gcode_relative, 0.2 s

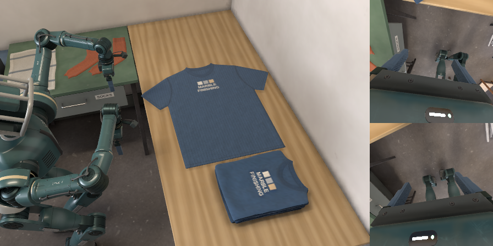R 415 28 926, 0 0 -100, 0 -100 0, 110. L 395 345 1016, 0 0 -100, 0 -100 0, 110. Base. Camera 613 -913 2114, 7 64 -76, 99 -14 -3

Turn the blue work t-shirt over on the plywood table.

M100 (base) 39.8 30.9 1.0
